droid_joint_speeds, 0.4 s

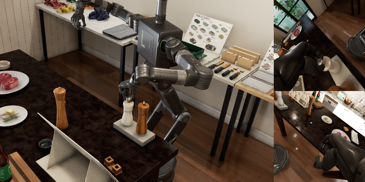R joints 86 86 -64 96 120 -84 -20, 371 -399 302, -16 19 -97, 76 64 0, 15, tips 17 26 107, 18 68 107, 6 44 74, -10 40 66, -21 39 60. L joints 68 86 -62 103 122 -77 -60, 356 376 202, 0 0 -100, -25 97 0, 17, tips 16 -30 124, 23 -61 125, 6 -62 126, -10 -42 56, -22 -41 51. Torso joints 385. Base. Camera 941 1566 1056, -40 -76 -52, -90 43 7

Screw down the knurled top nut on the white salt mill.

[0.00, 0.00, 0.00, 0.01, 0.00, 0.00, 0.00, 0.84, 0.000, 0.000, 0.000, 0.000, 0.000, 0.000, 0.000, 0.000, 0.000, 0.000, 0.000, 0.000, 0.000, 0.000, 0.000, 0.25, -0.44, -0.17, -0.42, 0.05, -0.86, -1.02, 0.98, 0.000, 0.000, 0.000, 0.000, 0.000, 0.000, 0.000, 0.000, 0.000, 0.000, 0.000, 0.000, 0.000, 0.000, 0.000, 0.000, 0.000, 0.000, 0.000]
